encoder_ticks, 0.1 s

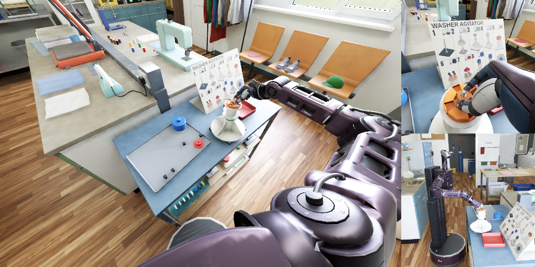R joints 47 78 -51 94 79 -38 54, 544 -374 1023, 27 52 -81, 89 -45 0, 9, tips 13 23 104, 13 53 106, 6 37 55, -8 35 49, -18 34 44. Torso joints 707. Base. Head -22 51. Camera 121 -31 1422, 58 -23 -78, -37 -93 0
2588,2936,1473,3117,2947,1613,2661,9,13,23,104,13,53,106,6,37,55,-8,35,49,-18,34,44,707,0,0,2048,1803,2634

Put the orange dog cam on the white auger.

2587,2937,1473,3116,2949,1613,2659,0,13,29,103,13,48,104,6,37,55,-8,35,49,-18,34,45,707,0,0,2048,1803,2634
